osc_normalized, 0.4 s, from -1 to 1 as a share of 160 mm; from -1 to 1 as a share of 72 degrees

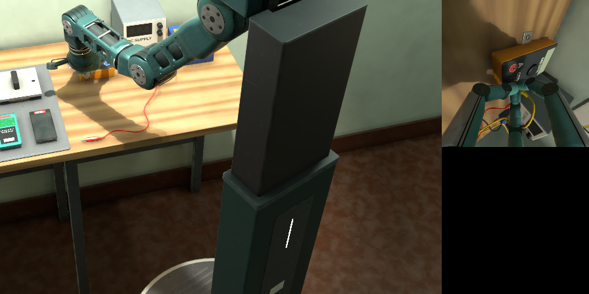R 631 -12 58, 46 -53 -71, 44 -56 70, 0, tips 0 -3 145, 9 5 150, -10 6 150. Base. Camera -767 811 1311, 51 -50 -70, -64 -76 8

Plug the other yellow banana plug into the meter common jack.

[0.024, -0.037, 0.040, 0.212, 0.029, -0.045, 0.63, 0.000, -0.052, 0.018, 0.080, 0.047, 0.030, -0.082, 0.047, 0.031, 0.000, 0.000, 0.000]
